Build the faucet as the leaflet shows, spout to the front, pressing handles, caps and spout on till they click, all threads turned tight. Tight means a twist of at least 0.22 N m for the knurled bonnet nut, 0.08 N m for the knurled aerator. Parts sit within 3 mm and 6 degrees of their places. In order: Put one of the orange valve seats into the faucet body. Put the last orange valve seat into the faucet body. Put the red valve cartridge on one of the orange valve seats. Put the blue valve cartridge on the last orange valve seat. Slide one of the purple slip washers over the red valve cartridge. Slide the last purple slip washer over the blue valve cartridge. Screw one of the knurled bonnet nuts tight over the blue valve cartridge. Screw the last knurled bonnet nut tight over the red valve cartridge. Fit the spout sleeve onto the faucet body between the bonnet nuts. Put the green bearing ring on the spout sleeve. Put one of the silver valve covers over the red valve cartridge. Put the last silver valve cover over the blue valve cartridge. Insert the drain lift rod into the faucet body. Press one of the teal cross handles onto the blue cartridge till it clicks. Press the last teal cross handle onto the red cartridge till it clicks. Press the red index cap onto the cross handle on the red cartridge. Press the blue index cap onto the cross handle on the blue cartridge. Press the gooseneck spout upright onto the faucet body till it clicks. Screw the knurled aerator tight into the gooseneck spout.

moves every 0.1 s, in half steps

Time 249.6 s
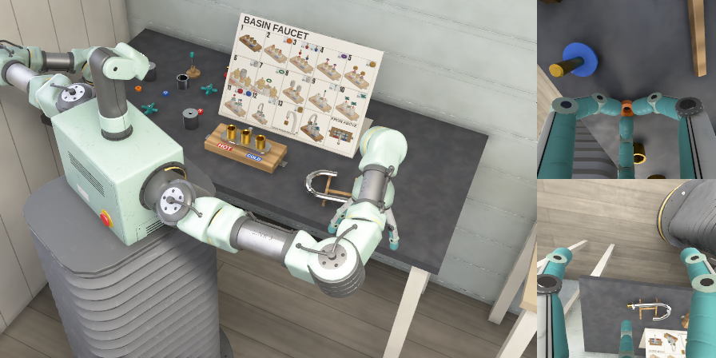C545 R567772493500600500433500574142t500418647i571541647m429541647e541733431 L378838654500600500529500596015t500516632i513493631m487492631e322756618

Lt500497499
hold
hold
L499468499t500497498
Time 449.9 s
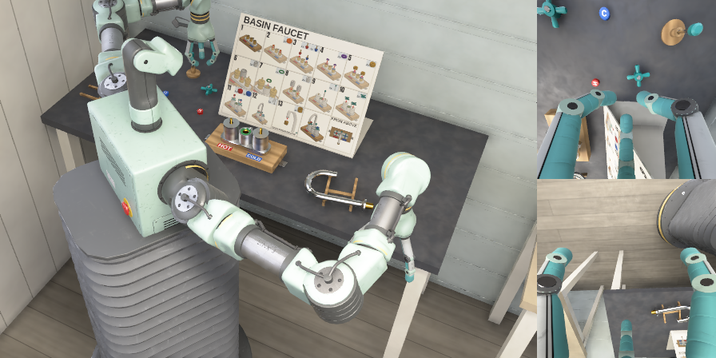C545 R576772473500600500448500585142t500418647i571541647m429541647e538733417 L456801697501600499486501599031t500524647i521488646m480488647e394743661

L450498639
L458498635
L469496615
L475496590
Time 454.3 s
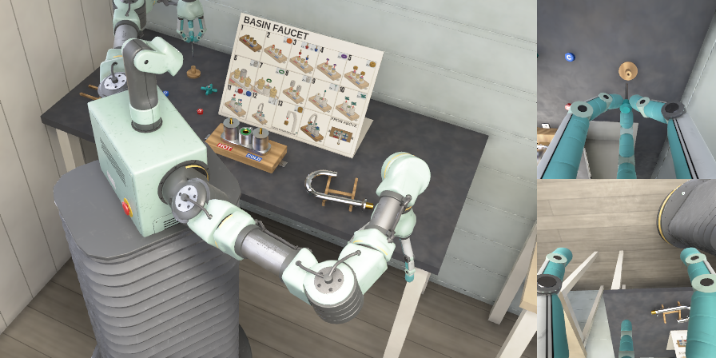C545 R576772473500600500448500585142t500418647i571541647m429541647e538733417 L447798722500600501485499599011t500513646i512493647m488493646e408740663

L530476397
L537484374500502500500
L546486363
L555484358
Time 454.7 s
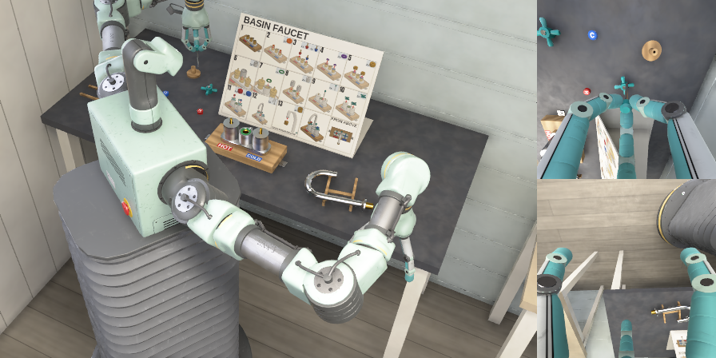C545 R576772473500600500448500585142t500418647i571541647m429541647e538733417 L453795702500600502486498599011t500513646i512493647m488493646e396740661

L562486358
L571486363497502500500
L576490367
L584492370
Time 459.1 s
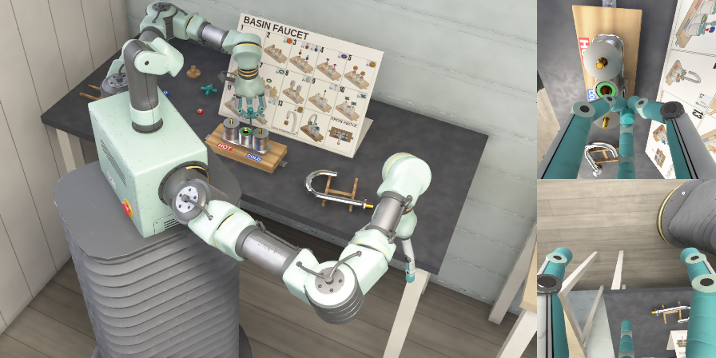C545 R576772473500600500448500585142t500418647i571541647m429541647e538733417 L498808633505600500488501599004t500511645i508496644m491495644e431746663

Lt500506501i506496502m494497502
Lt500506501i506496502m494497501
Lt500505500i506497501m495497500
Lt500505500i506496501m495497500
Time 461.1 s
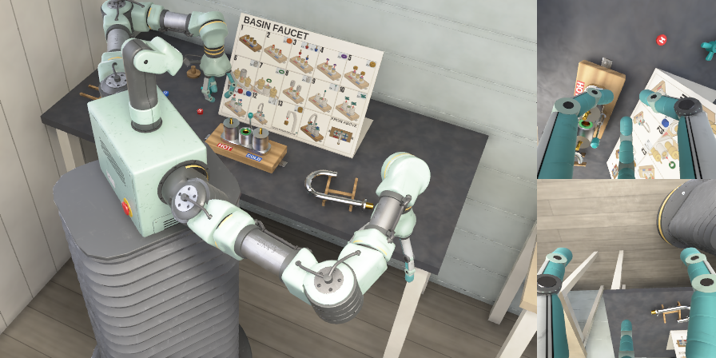C545 R576772473500600500448500585142t500418647i571541647m429541647e538733417 L470803653504600499455502589040t500528647i524486646m476486646e400745662

L377524589500454503500
L393528602500454503500
L416532614500454503500
L459536628499456504500
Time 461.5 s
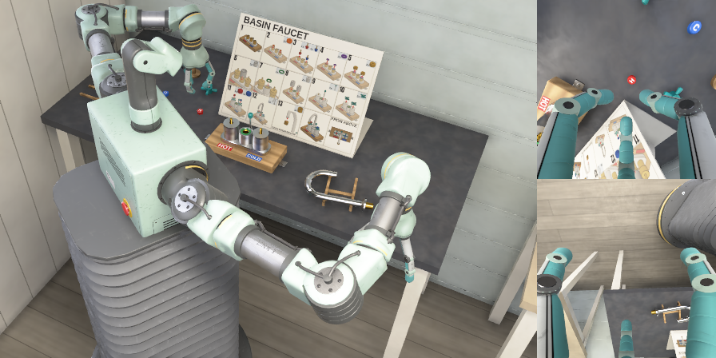C545 R576772473500600500448500585142t500418647i571541647m429541647e538733417 L452808671502600500432502573040t500528647i524486646m476486646e382747657

L499540634499456504500
L537542635500456503500
L557540628502456504500e609506532
L557532606503462502500e606506527
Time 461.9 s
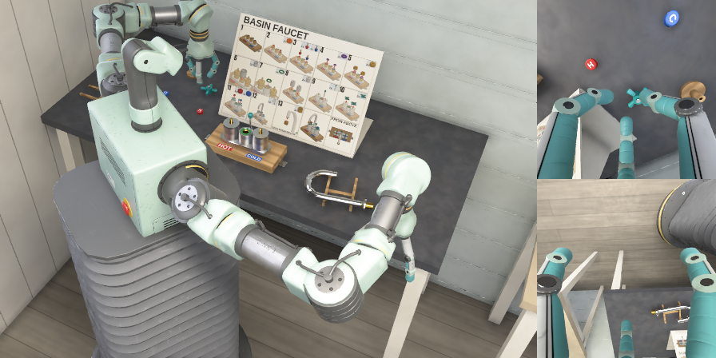C545 R576772473500600500448500585142t500418647i571541647m429541647e538733417 L458816694500600499415501553040t500528647i524486646m476486646e393749661

L547522577503472502500
L527512544503484500500
hold
hold
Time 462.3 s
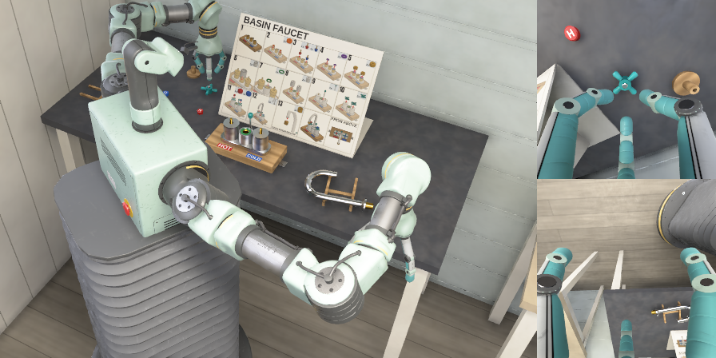C545 R576772473500600500448500585142t500418647i571541647m429541647e538733417 L462819701500600500411500545040t500528647i524486646m476486646e404749663

hold
hold
hold
hold
L500496497
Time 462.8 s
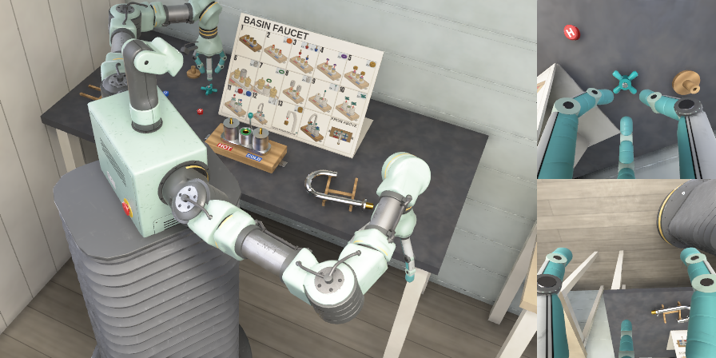C545 R576772473500600500448500585142t500418647i571541647m429541647e538733417 L462819701500600500411500545040t500528647i524486646m476486646e404749663

L501496496
hold
hold
hold
L503512500500502500500
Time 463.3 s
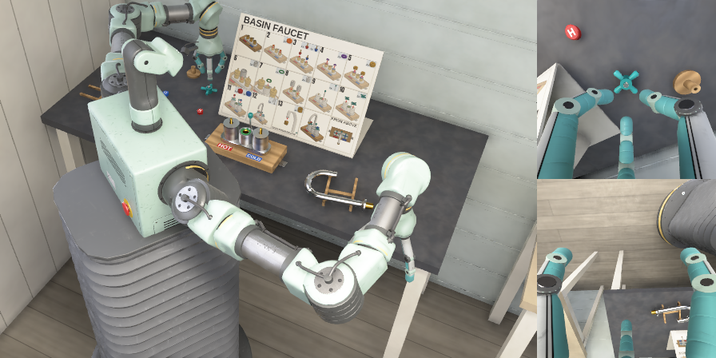C545 R576772473500600500448500585142t500418647i571541647m429541647e538733417 L463818701500600500411500545040t500528647i524486646m476486646e404749663

L506528499500504500500
L506544499
L503552500
L500554500500502500500
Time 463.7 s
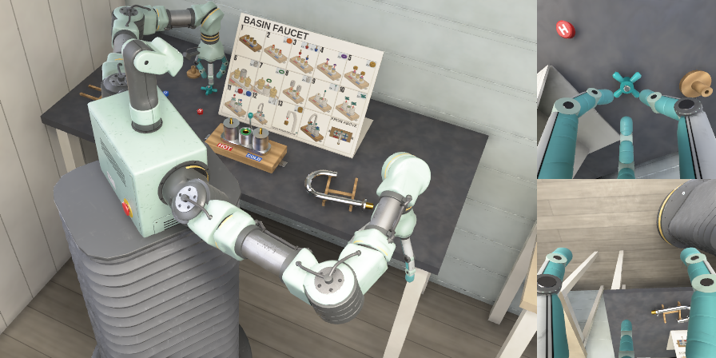C545 R576772473500600500448500585142t500418647i571541647m429541647e538733417 L464825701500600500412500547040t500528647i524486646m476486646e406752663

L498552499
L497540498
L497528498
L498514499
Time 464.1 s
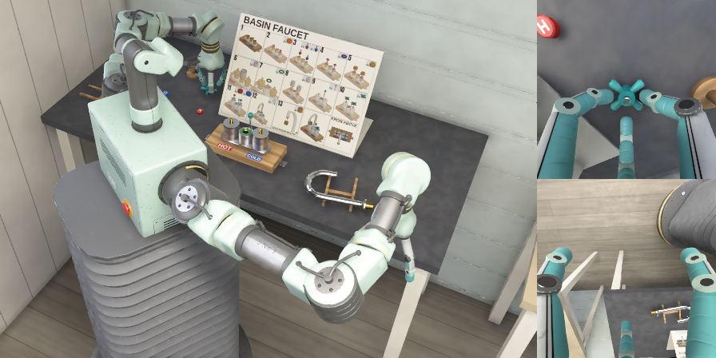C545 R576772473500600500448500585142t500418647i571541647m429541647e538733417 L464833701500600500412500547040t500528647i524486646m476486646e407755663

hold
L500500497
Lt500495500i497502500m503502500
Lt500487500i490506500m510506500
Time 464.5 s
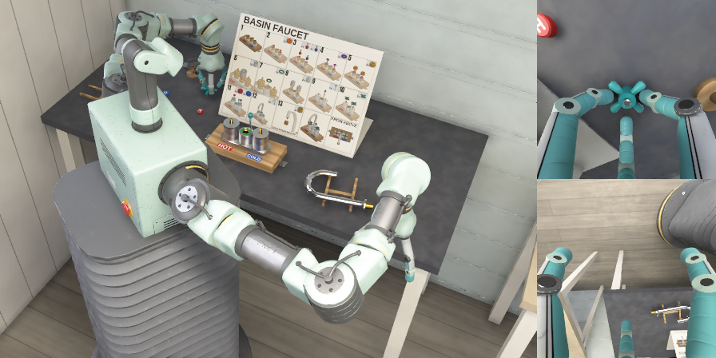C545 R576772473500600500448500585142t500418647i571541647m429541647e538733417 L464834701500600500412500547038t500527647i524486646m477486646e407756663

Lt500487500
Lt500494500i491505500m509505500
Lt500500499i500500499
Lt500493497i494505497m504502498
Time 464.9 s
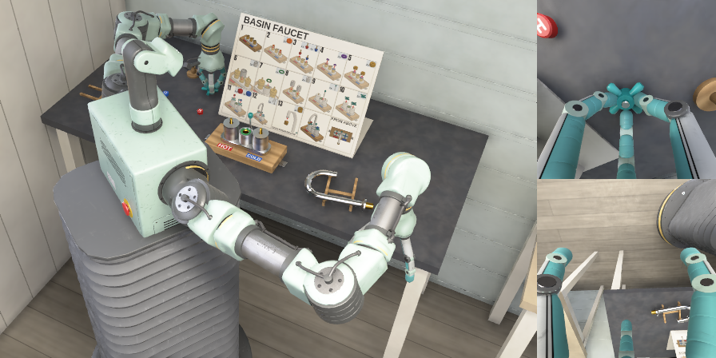C545 R576772473500600500448500585142t500418647i571541647m429541647e538733417 L464834701500600500412500547021t500519648i517489648m487492647e407755663

Lt500486493i487510492m510506493
Lt500480491i480514488m517510489
Lt500481491i479517486m515509489
Lt500485493i483517489m509505495
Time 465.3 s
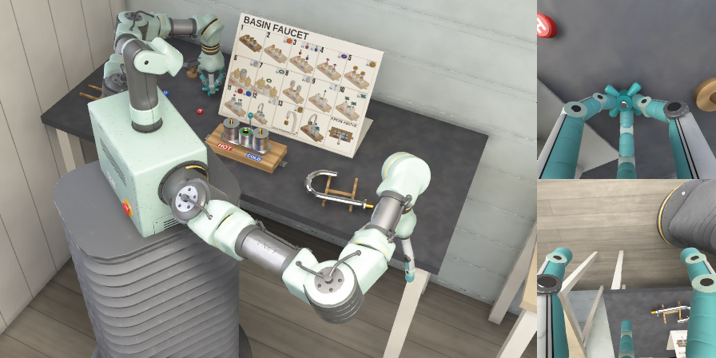C545 R576772473500600500448500585142t500418647i571541647m429541647e538733417 L464834701500600500412500547013t500515646i515487646m493496642e407756663

Lt500488495i486516491m505502498
Lt500488494i487516491
Li487517491m506501497
hold
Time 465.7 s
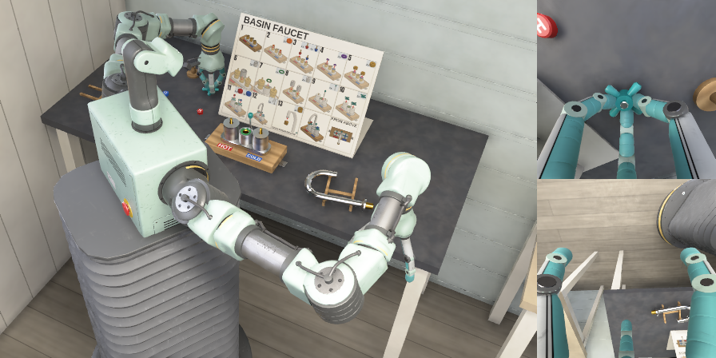C545 R576772473500600500448500585142t500418647i571541647m429541647e538733417 L464834701500600500412500547013t500516647i515487647m492496643e407756663

hold
L498468499
L495440494i487518491
L479426466500502500500
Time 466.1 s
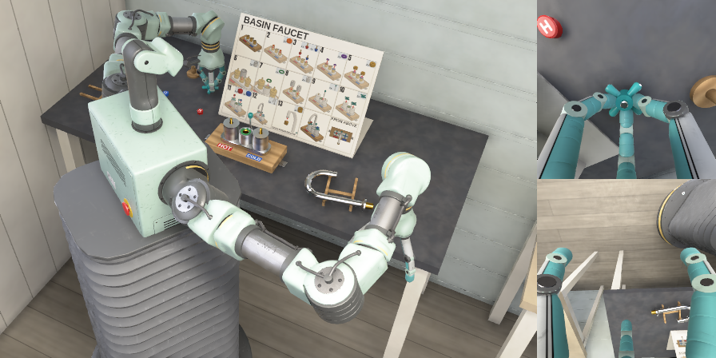C545 R576772473500600500448500585142t500418647i571541647m429541647e538733417 L464830701500600500412500547013t500516647i516488647m493496643e406754663

L457428428499504502500
L442432399499508502500
L437432385499508504500t500486493i485519489m507501496
L446432377499510504500t500485492i483520487m509503495
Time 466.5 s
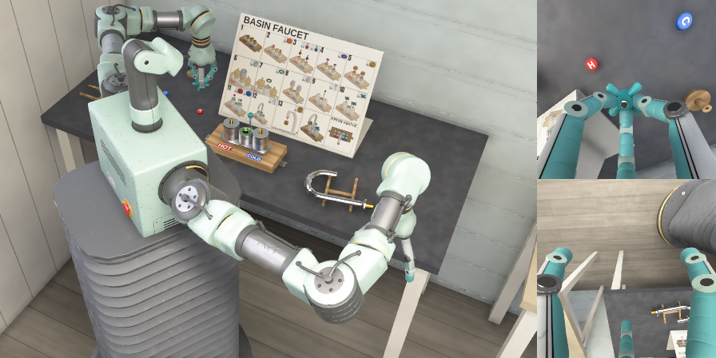C545 R576772473500600500448500585142t500418647i571541647m429541647e538733417 L456818687499600500414499550013t500516647i516488647m493496643e392749660

L464434373496508505500t500483491i481521486m510504494
L503436373496508505500t500482491i480521485m510504494
L542442378496508505500i481521485
L577452388496510505500e580484524
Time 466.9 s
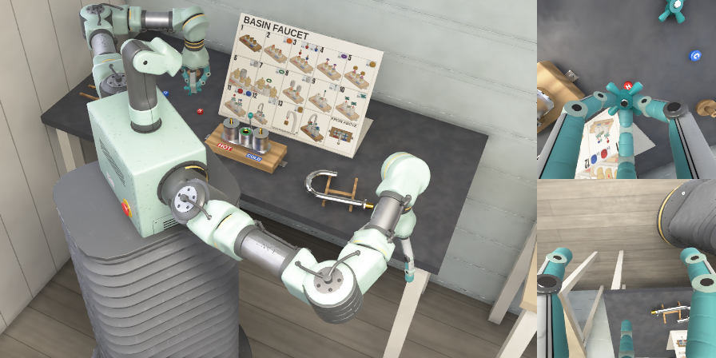C545 R576772473500600500448500585142t500418647i571541647m429541647e538733417 L454808666496600499416497554012t500515647i517489647m495496642e386747659

L600458398496510505500e612480529
L611462404498510503500t500485492i484520487m505501497e632476527
L614466406498508503500t500487494i487518490m501498500
L614464406498508503500
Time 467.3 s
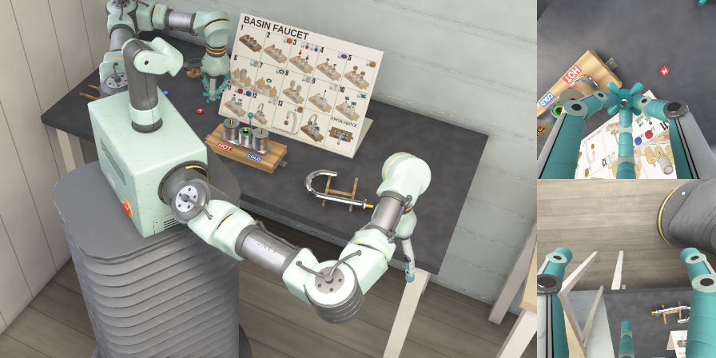C545 R576773473500600500448500585142t500418647i571541647m429541647e538733417 L472802649494600498420496559013t500516647i517489647m494495642e406744663

L614464406498508503500t500486493
L615464407498508503500i484519488m502500499
L614468409498508503500
L614480409498510503500i485518489
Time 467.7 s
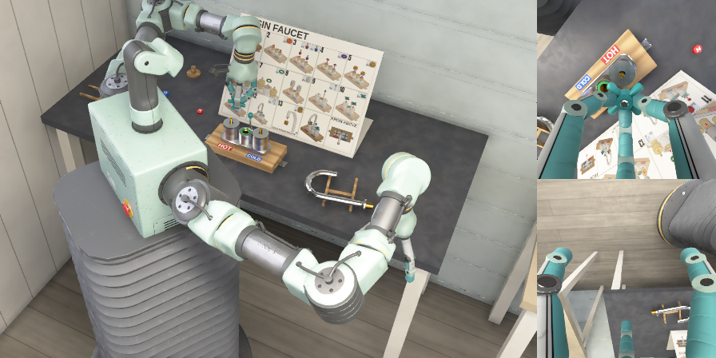C545 R576772473500600500448500585142t500418647i571541647m429541647e538733417 L492796633491600498422494563014t500516647i517489647m494495643e433741662

L609496413496508502500
L581520432497506500500
L550536458
L519534482t501485493i484519488m503501499
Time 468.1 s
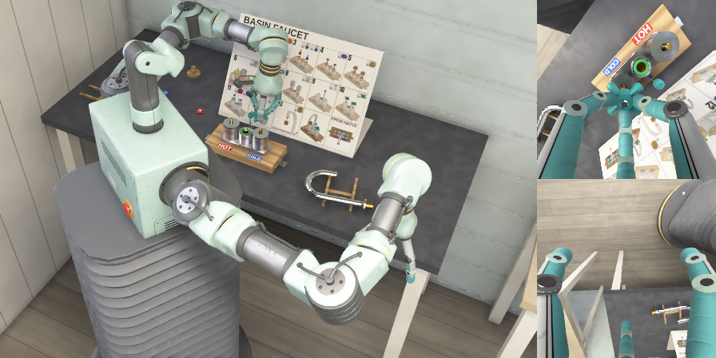C545 R576773473500600500448500585142t500418647i571541647m429541647e538733417 L508798621489599497425494566014t500516647i517489647m494495643e452742657

L504518495t501486493i484518488m501500499
Lt501486493i485518489
Lt501486493
hold
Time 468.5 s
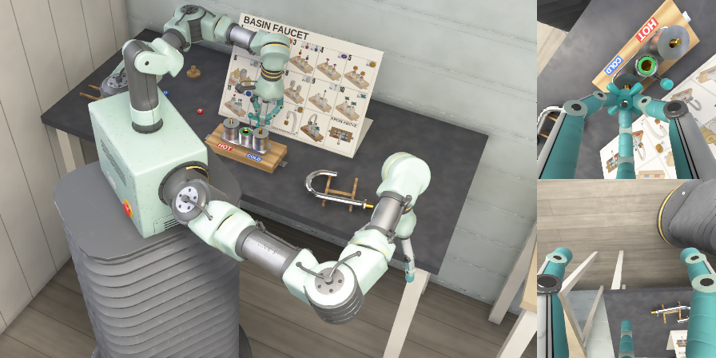C545 R576772473500600500448500585142t500418647i571541647m429541647e538733417 L509800620490599497425495566014t500516647i517489647m493495643e453744656

hold
hold
hold
L495498503
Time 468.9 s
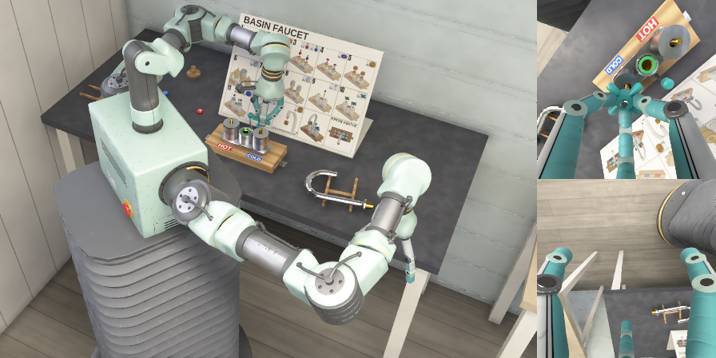C545 R576772473500600500448500585142t500418647i571541647m429541647e538733417 L509800620490599497425495566014t500516647i517489647m493495643e453744656

hold
Lt501486493i484518488m501500500
L496498502
hold
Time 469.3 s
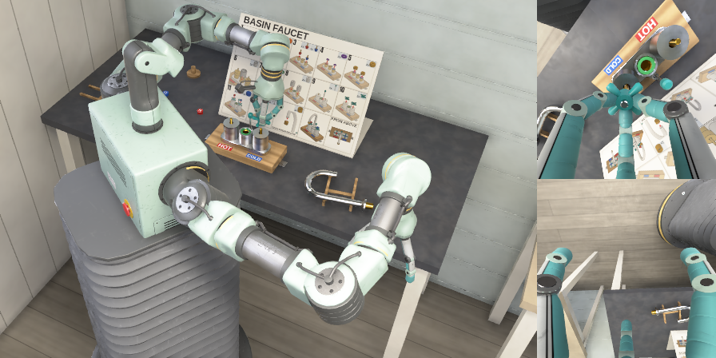C545 R576772473500600500448500585142t500418647i571541647m429541647e538733417 L509800620490599497425495566014t500516647i517489647m493495643e453744657

Lt501486493i485517489
hold
L496502502
L495512503t501486493i484518488m501500500
L495522503500502500500
L493528502
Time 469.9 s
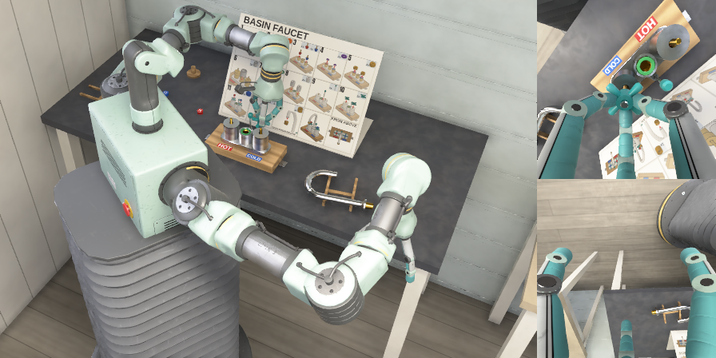C545 R576772473500600500448500585142t500418647i571541647m429541647e538733417 L508802621490599497425495566014t500516647i517489647m492495643e452745657

L494528501
L497522500
L497514500
hold
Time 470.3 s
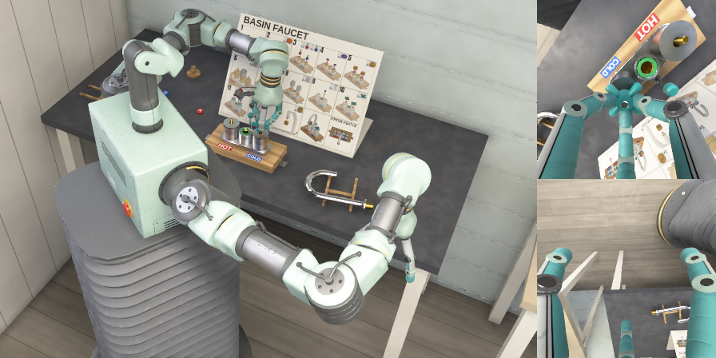C545 R576772473500600500448500585142t500418647i571541647m429541647e538733417 L508807621490599497426495567014t500516647i516488646m492495643e452748657

hold
hold
Lt501486493i486518490
Lt501486493
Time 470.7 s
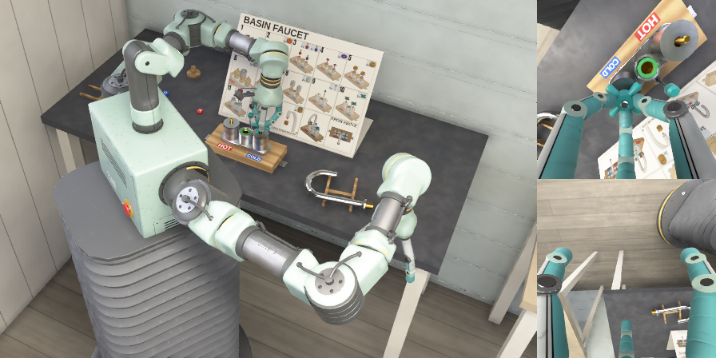C545 R576772473500600500448500585142t500418647i571541647m429541647e538733417 L508807621490599497426495567014t500516647i516488646m492495644e452748657

L497500500t501484491i482520486m504501498
L497508500t501481490i479522483m507503496
L497516500t501481490i478523483m508503496
L497516500t501480489i478523482m508504495
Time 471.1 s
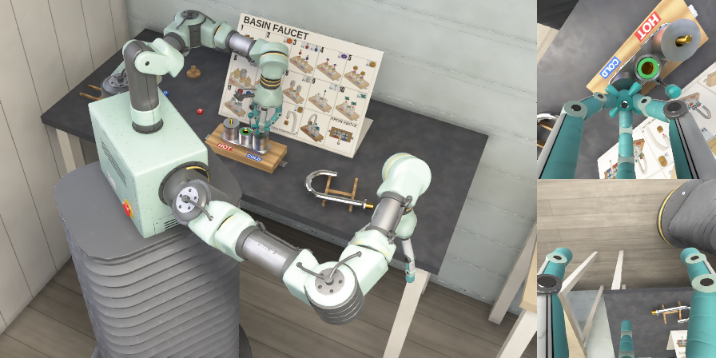C545 R576772473500600500448500585142t500418647i571541647m429541647e538733417 L508808621490599497426495567013t500515646i516488646m493495643e452749657

L497514500t501477487i474525478m512506493
L497514500t501473483i470527473m516508489
L496516502t501471481i468529469m518509487
L494518501t501471481
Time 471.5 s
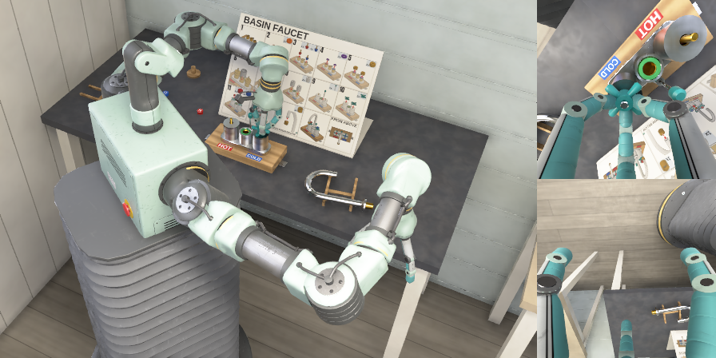C545 R576772473500600500448500585142t500418647i571541647m429541647e538733417 L508810621490599497426495567011t500515646i514488645m494496642e452750657

L494522501t501468478i467531465m521511484
L494526501t501467476i464532460m524513480
L494528501t500466475i462527463m529518469
L496528502t500467476i462527464
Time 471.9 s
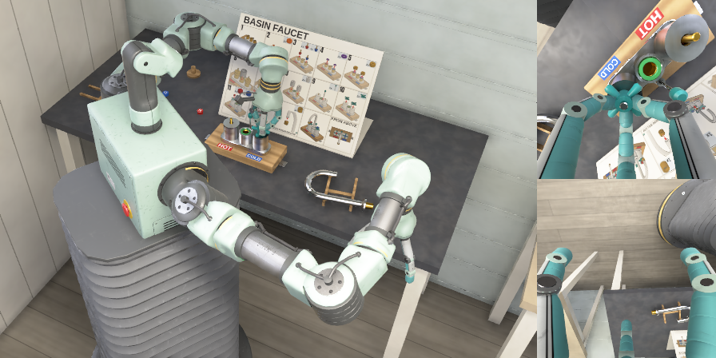C545 R576772473500600500448500585142t500418647i571541647m429541647e538733417 L508811621490599497426495567010t500514645i514487645m495496641e452751657

Lm529517470
hold
hold
L494516501t500469478i464526467m527516473
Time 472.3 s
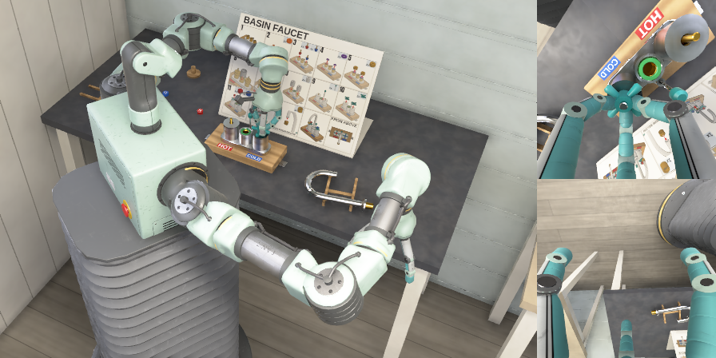C545 R576772473500600500448500585142t500418647i571541647m429541647e539733417 L508811621490599496426495567010t500514645i514487645m495496641e452751657

L494506501t500470480i465526470m526515476
L496500499t500471481i466525471m525515477
L496496499t500472482i467525472m524515478
L496494499i468524473m524514479
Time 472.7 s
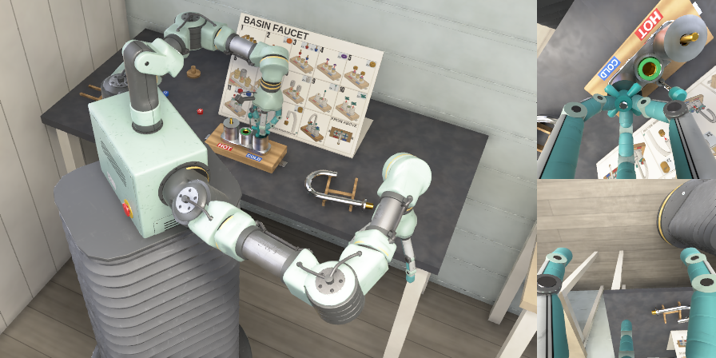C545 R576772473500600500448500585142t500418647i571541647m429541647e538733417 L508811621489599496426495567010t500514645i513487645m494496642e452750657

Lt500473483m523514480
Li469524474m522513480
Lt500474484i470523476m522513481
Lt500475484m521512482
Lt500475485i471523477
Lm520512483
Lt500476485i472522478
Lt500487494i484512491m511506493
L497494500t500499500i499500500m501500500
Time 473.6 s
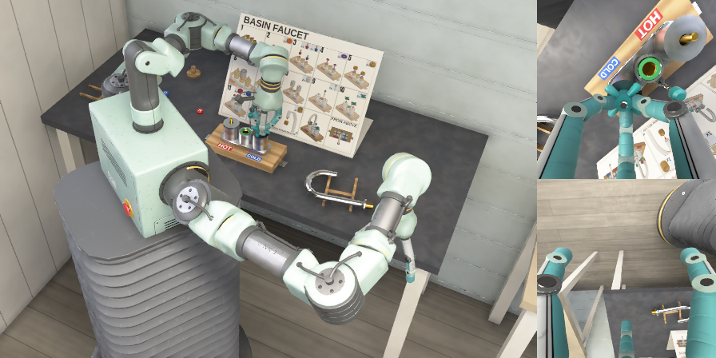C545 R576772473500600500448500585142t500418647i571541647m429541647e538733417 L508811621490599497426495567012t500515646i514486646m494496642e452750657

Lt500501500i501499500m499499500
Lt500502499i502499499m498499499
Lt500503499i502499499m498499499
Lt500508500i507499500m491495501
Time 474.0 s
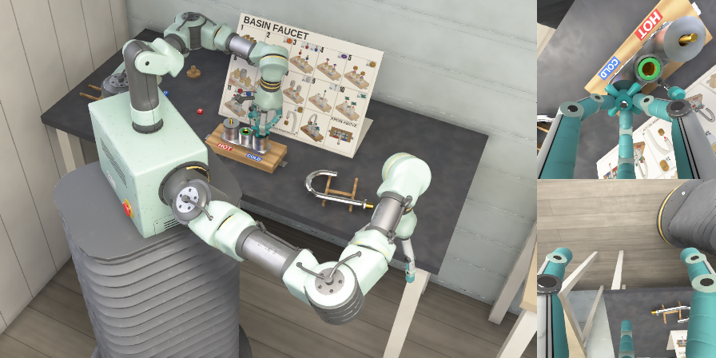C545 R576772473500600500448500585142t500418647i571541647m429541647e538733417 L508810621490599497426495567019t500518646i516484646m491494642e452750657

Lt500509500i509500500m489494503
Lt500506501i506501501m489495504
Li501503501m493497503
Lm496498502
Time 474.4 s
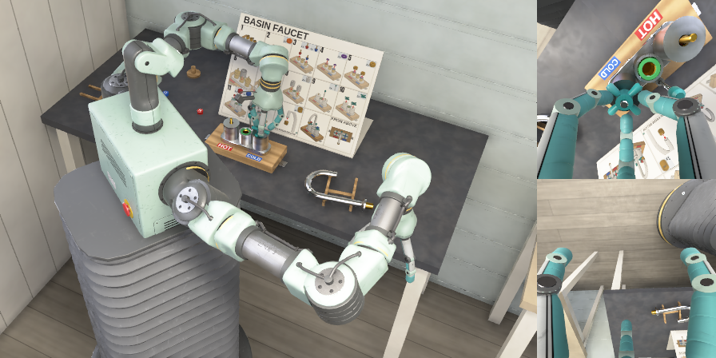C545 R576772473500600500448500585142t500418647i571541647m429541647e538733417 L508810621490599497426495567035t500526647i523486647m480488646e452750657

Li499502500
Lm498499500
hold
hold
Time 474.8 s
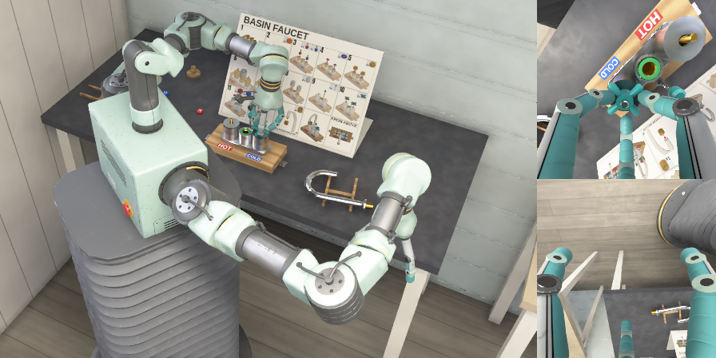C545 R576772473500600500448500585142t500418647i571541647m429541647e538733417 L508810621490599497426495567036t500526647i522487647m478487646e452750657

L497460500t500502500i502499500m498499500
L490424503500502500500
L464414517498514499500t500502500
L427434535498528496500
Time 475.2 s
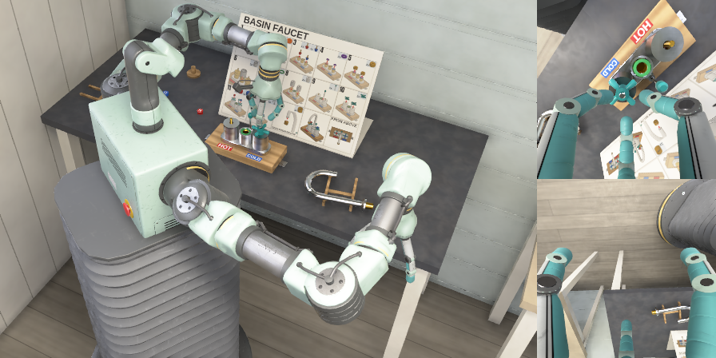C545 R576772473500600500448500585142t500418647i571541647m429541647e538733417 L505800622490599497429495570039t500528647i524486647m476486647e451744657

L393472553497542495500
L372502563497552495500
L363522568497558495500
L361530567498560496500
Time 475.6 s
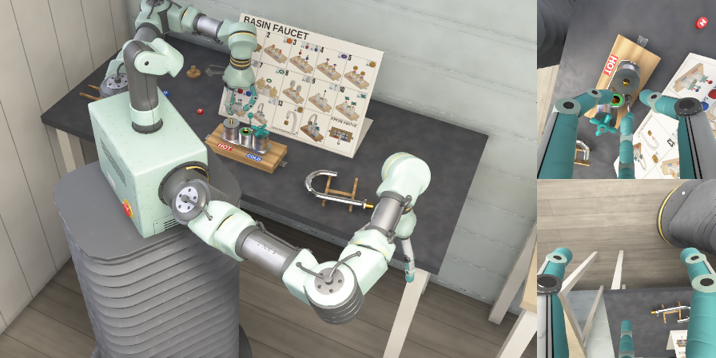C545 R576772473500600500448500585142t500418647i571541647m429541647e538733417 L485800633493600497453499588040t500528647i524486647m476486647e428742663

L364532567498560496500
L366534565498560496500
L364532567498560496500
L364532567498560496500
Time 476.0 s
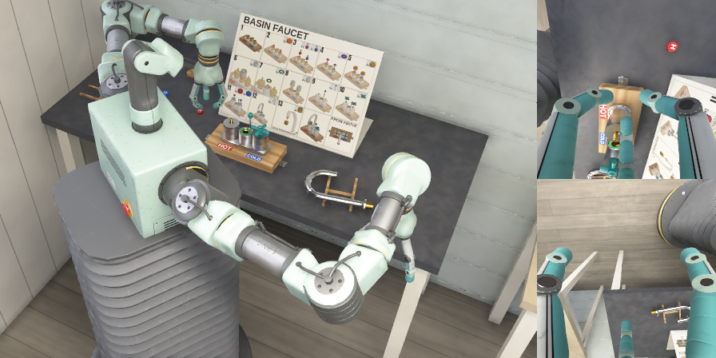C545 R576772473500600500448500585142t500418647i571541647m429541647e538733417 L462806644495600498486501599040t500528647i524486647m476486647e400745662

L363532565498560496500
L363534565499560494500
L363534565501560496500
L364532567501560496500
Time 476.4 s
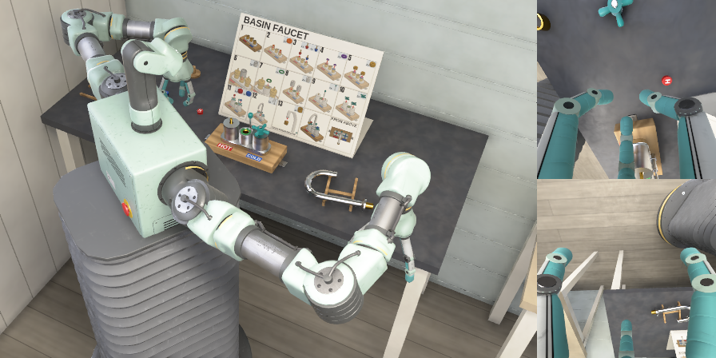C545 R576772473500600500448500585142t500418647i571541647m429541647e538733417 L439812656498600499521502598040t500528647i524486647m476486647e373748653

L364532567502560497500
L368530565502560497500e404508425
L387526554502550497500e427504438
L415518540501538498500e453506456
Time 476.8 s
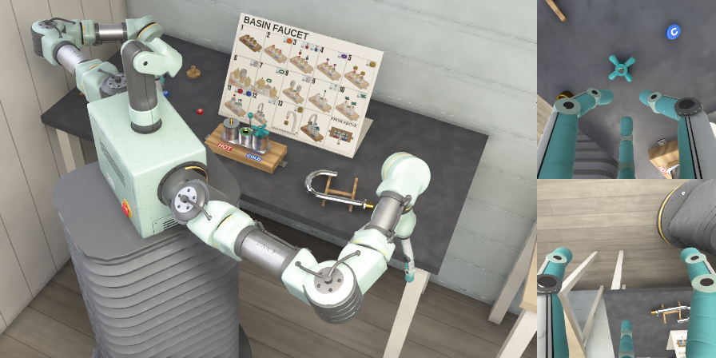C545 R576772473500600500448500585142t500418647i571541647m429541647e538733417 L417817667500600500551501586040t500528647i524486647m476486647e355750640

L450510522500522500500
hold
hold
hold
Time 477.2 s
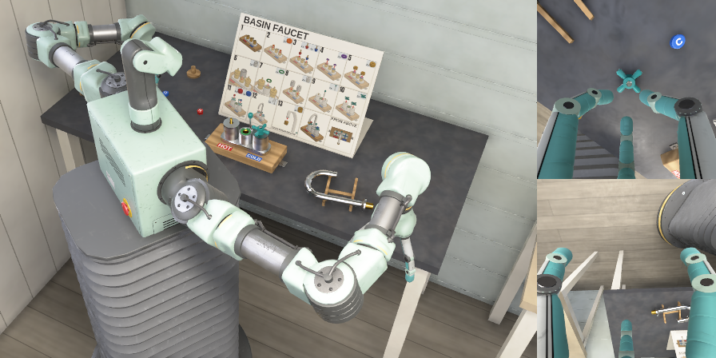C545 R576772473500600500448500585142t500418647i571541647m429541647e538733417 L413818669499600499557501582040t500528647i524486647m476486647e352750637

hold
hold
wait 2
L501498498
hold
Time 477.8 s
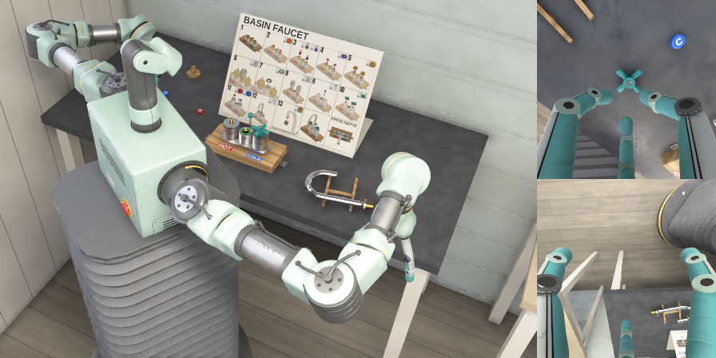C545 R576772473500600500448500585142t500418647i571541647m429541647e538733417 L413818669499600500557501582040t500528647i524486647m476486647e352750637

hold
L500498497
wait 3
L501512498501504498500
L504526501501506498500
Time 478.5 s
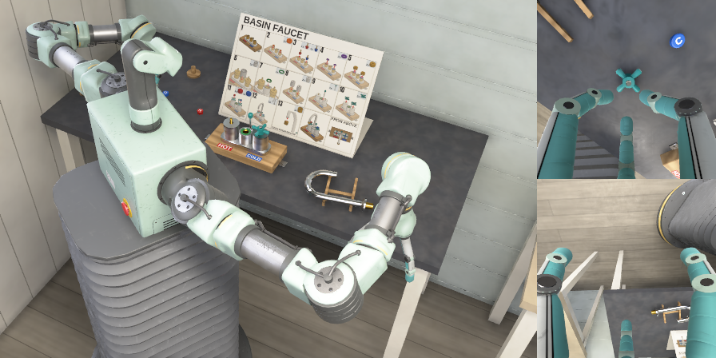C545 R576772473500600500448500585142t500418647i571541647m429541647e538733417 L414819668500600500557501582040t500528647i524486647m476486647e352750637

L504544501501506498500
L502554501
L498556499
L498552499
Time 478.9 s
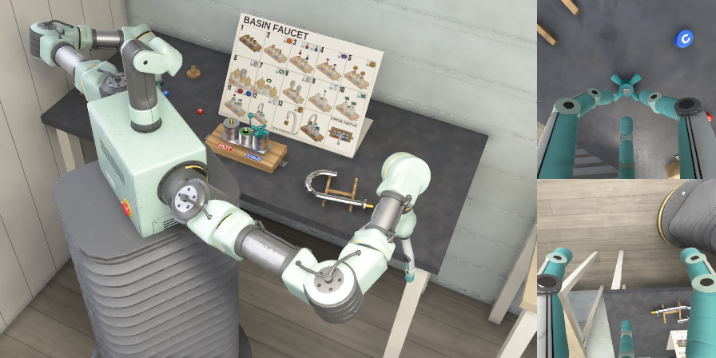C545 R576772473500600500448500585142t500418647i571541647m429541647e538733417 L414828669500600500559500581040t500528647i524486647m476486647e353751638

L498540499
L498528499
L498516499
hold
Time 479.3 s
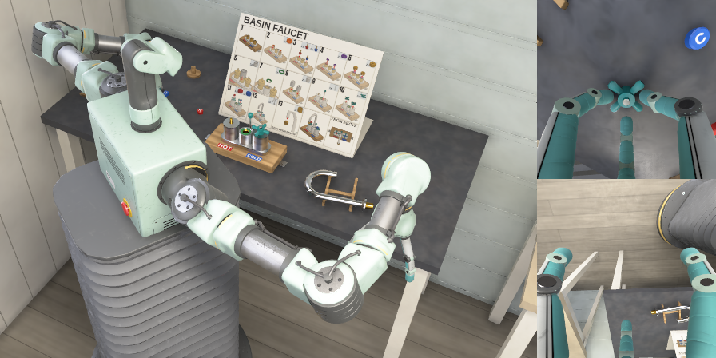C545 R576772473500600500448500585142t500418647i571541647m429541647e538733417 L414834669500600500559500581040t500528647i524486647m476486647e355751640

hold
Lt500495500i496502500m504502500
Lt500487500i490506500m510506500
Li490506500m510506500
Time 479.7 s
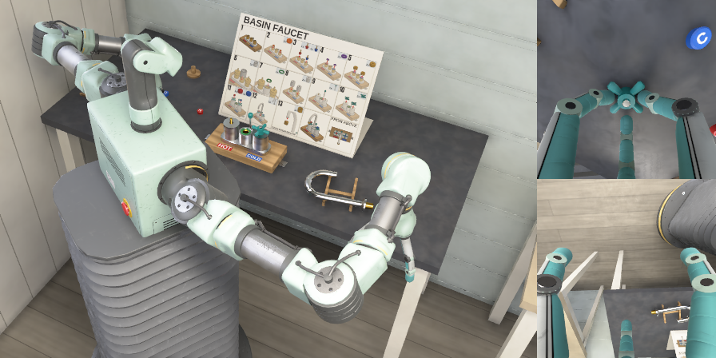C545 R576772473500600500448500585142t500418647i571541647m429541647e538733417 L414834669500600500559500581031t500523647i521488647m479488647e355751640

Lt500498499i497502499m503501499
Lt500494496i491506495m508504495
Lt500487493i484511490m514508491
Lt500483492i481513488m518511489
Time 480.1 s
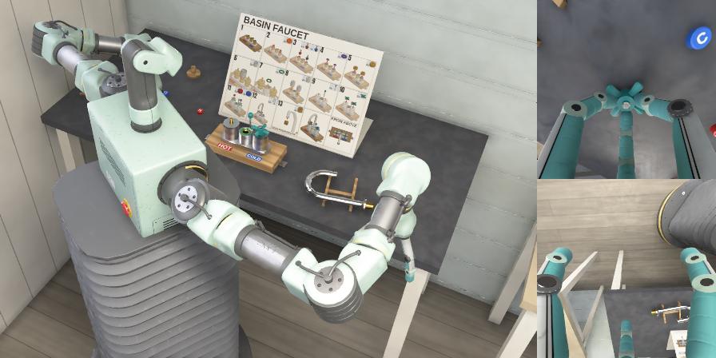C545 R576772473500600500448500585142t500418647i571541647m429541647e538733417 L414834669500600500559500581016t500518646i514488646m490494643e355751640

Lt500484492i484515489m512507492
Lt500484492i485516489m509505495
Lt500486494i488515492m505503498
Lt500489495i492514494m502501500
